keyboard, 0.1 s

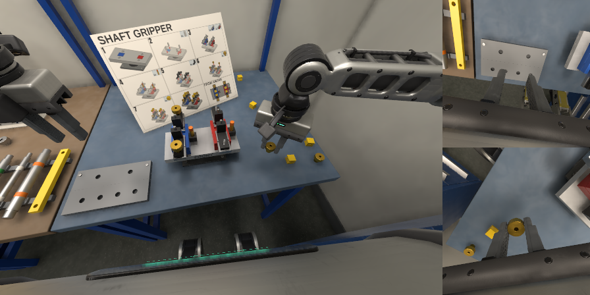R 136 336 245, 0 100 0, -89 0 45, 26. L -313 236 202, 0 100 0, 99 0 12, 36. Base. Head -6 54. Camera 423, 0 81 58, 100 0 0

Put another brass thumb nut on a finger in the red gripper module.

R> a6 r7 w5 q11 x26
